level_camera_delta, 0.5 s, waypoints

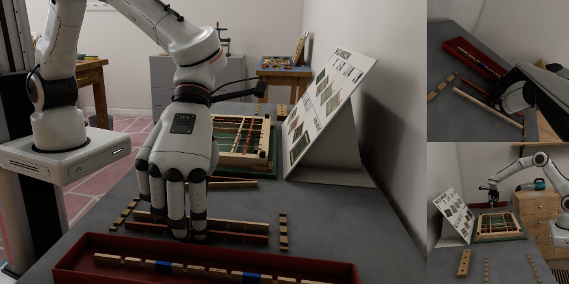R -30 304 448, 0 100 -1, -18 -1 -98, 4, tips 21 53 177, 34 77 179, 9 78 178, -14 57 94, -31 56 84. Camera 314, 0 34 94, 100 0 0

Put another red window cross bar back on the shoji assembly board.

R500487500500501500497t502519494i498490496m500492496r500500496l501501496
